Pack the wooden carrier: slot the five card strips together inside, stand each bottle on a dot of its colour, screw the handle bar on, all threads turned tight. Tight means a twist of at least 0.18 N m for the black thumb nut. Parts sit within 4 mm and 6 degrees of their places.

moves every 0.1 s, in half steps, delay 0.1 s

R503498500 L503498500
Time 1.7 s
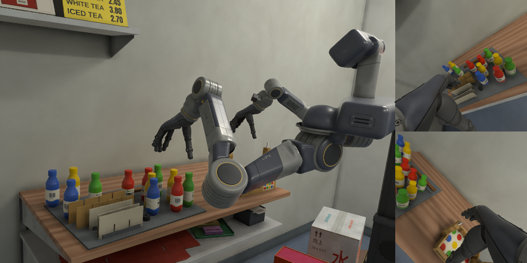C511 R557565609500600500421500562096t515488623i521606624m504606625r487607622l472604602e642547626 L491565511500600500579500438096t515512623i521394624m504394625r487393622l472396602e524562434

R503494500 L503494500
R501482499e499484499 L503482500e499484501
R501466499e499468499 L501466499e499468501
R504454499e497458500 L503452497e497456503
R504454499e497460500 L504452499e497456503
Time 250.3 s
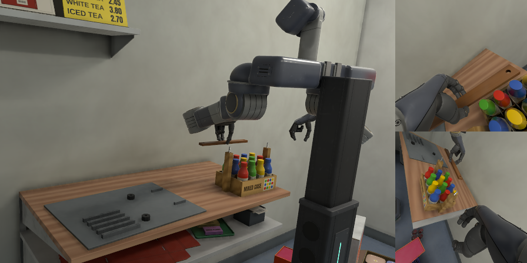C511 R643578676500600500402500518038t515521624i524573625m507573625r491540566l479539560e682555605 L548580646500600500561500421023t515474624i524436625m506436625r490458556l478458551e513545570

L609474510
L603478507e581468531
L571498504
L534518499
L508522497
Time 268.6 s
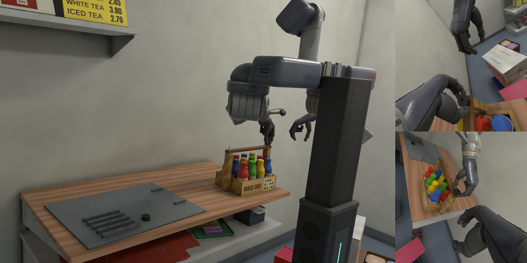C511 R643578676500600500402500518038t515521624i524573625m507573625r491540566l479539560e682555605 L600584668500600500447500415023t515473624i524434625m505437625r490457556l478458551e548537578

L499498496t500501500i500499500m500499500
Lt500503500i499497500m500497500
L498496494t500504500i499496500m500496500
L498490494t500507500i500493500m500490500r500501502l500501501
L494478495t500507500i500493500m500490500r500502504l500502504
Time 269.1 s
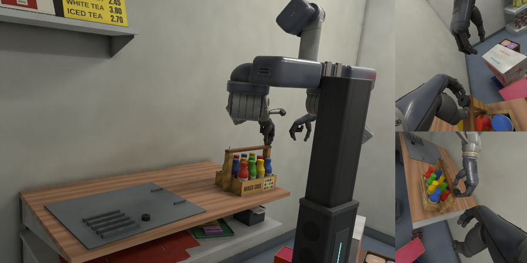C511 R643578676500600500402500518038t515521624i524573625m507573625r491540566l479539560e682555605 L600583668500600500447500415031t515477624i523430625m505432625r490457556l478458551e547536578

L484466492500498500500m501493500r500501503l501503504
L459470486500492500500r500501506l501501505e449500499
L425492474500486500500i500499500e412520494
L399510467500484500500r500501505l501500503
L395514465500482500500r500500502
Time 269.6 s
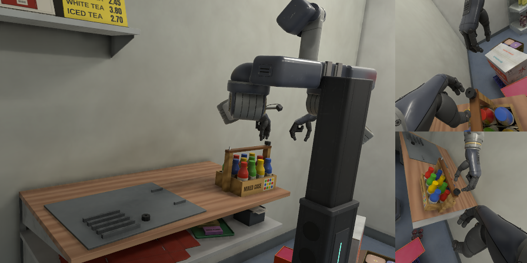C511 R643578676500600500402500518038t515521624i524573625m507573625r491540566l479539560e682555605 L588579665499600500453500412044t515483624i523424625m506424625r490459563l478461557e529540576

L396512463500482500500r500500502l500500502
L400514461500482500500
L402514457500480500500l500500501e424530457
L404514453497480500500e429526453
L402514451499480498500e436528449
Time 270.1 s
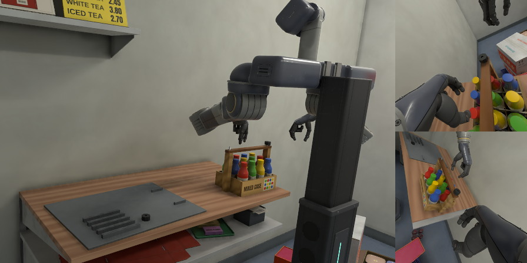C511 R643578676500600500402500518038t515521624i524573625m507573625r491540566l479539560e682555605 L562583656500600500468500405045t515483624i523424625m506424625r490460566l478461559e511549568

L403516449500480500500e441532442
L405516445498480501500e447530440
L409518441498480501500e453530435
L413518438500480500500e458532432
L413518436500480500500e464532427
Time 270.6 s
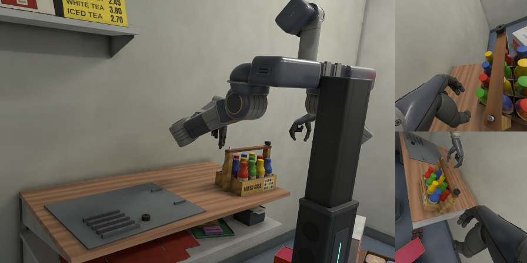C511 R643577676500600500402500518038t515521624i524573625m507573625r491540566l479539560e682555605 L534588641500600500489500401045t515483624i523424625m506424625r490460566l478461559e492559547

L415518432498480501500e470532425
L417518428498480501500e476530423
L420520425498478501500e484532419
L423520423500478500500e491532416
L426520420500480500500e498532416
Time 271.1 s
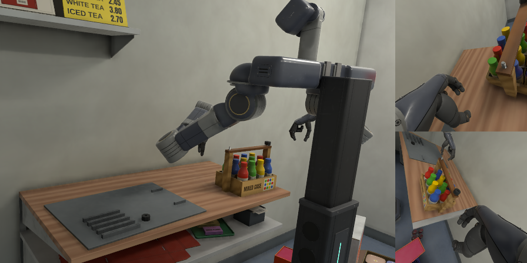C511 R643578676500600500402500518038t515521624i524573625m507573625r491540566l479539560e682555605 L511593622500600500509500400045t515483624i523424625m506424625r490460566l478461559e486569524

L430520418500480500500e507530414
L433520415498480501500
L438522412498480501500
L441524409499480498500
L442524408499480498500e541526416
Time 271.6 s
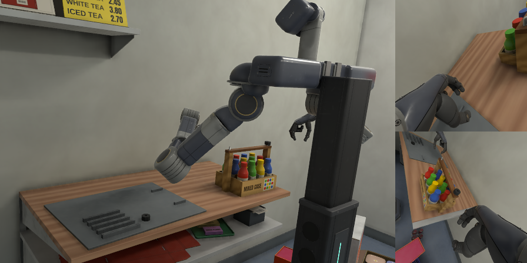C511 R643578676500600500402500518038t515521624i524573625m507573625r491540566l479539560e682555605 L493599599500600500528501404045t515483624i523424625m506424625r490460566l478461559e493578499

L444524407498480501500e546522419
L449524403498480501500e557522423
L453526402500480500500e565520427
L455528401500480500500
L458530399498480501500
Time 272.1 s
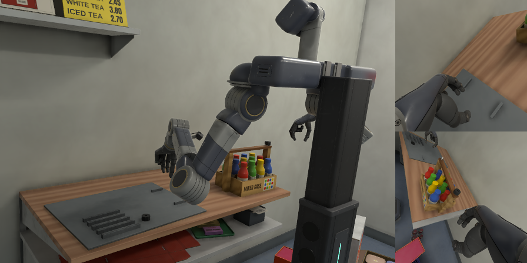C511 R643578676500600500402500518038t515521624i524573625m507573625r491540566l479539560e682555605 L479606574500600501545501411045t515483624i523424625m506424625r490460566l478461559e510584478

L461530399497480500500
L468528412500484500500e533472427
L477522434500488500500e470424405
L485518448499490498500e440398408
L486516455499492498500e444398427
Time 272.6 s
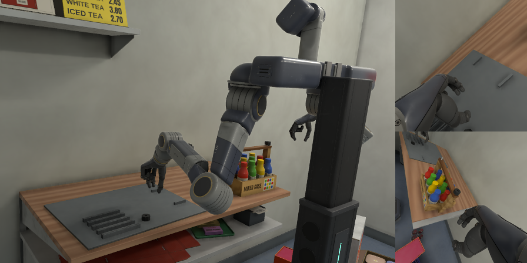C511 R643578676500600500402500518038t515521624i524573625m507573625r491540566l479539560e682555605 L471614552500600500558500419045t515483624i523424625m506424625r490460566l478461559e513572457

L487516457500494500500e459406446
L487526447500492500500e462398451
L484542429500488500500e466388456
L485550434500488500500e478420474
L492550460e492472493
